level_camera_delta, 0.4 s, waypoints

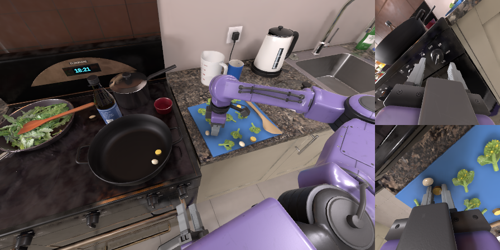R 112 511 404, 0 100 0, 14 1 99, 22. L -2 597 131, -28 0 96, 62 77 18, 56. Base. Head -26 50. Camera 1445, 0 77 64, 100 0 0

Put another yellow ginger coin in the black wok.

R404408474500529500498 L500500500 B500500500 E500500
